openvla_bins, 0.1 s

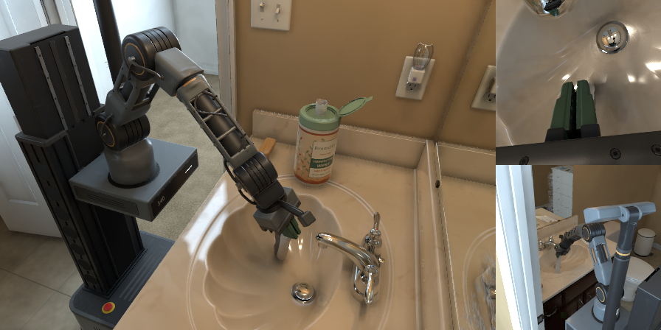R 100 154 799, 45 72 52, -55 69 -47, 3. Camera 1493, 0 -81 -59

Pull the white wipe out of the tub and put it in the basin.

126 139 129 129 126 132 0
